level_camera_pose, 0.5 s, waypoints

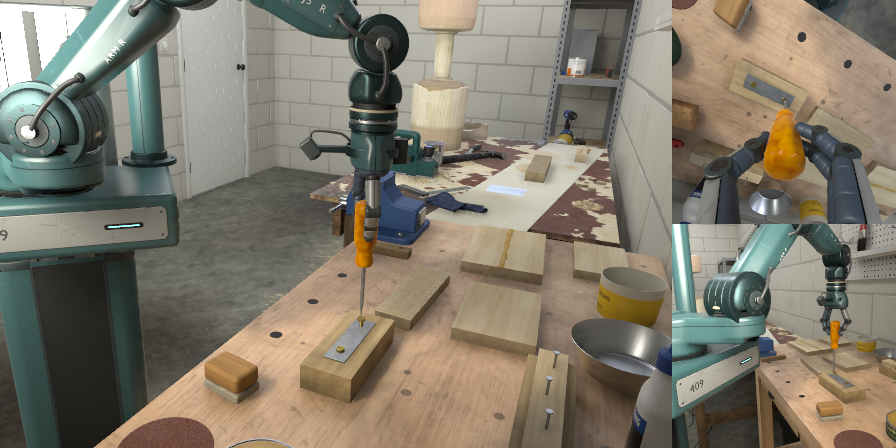R 49 228 652, 0 100 0, -6 0 100, 19, tips 0 -18 121, 10 17 122, -10 15 122. Camera 417, 1 33 94, 100 -3 0
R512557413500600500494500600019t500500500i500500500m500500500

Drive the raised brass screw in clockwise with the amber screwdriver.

R512558413500600500494500600005t500524489i500478490m500483493
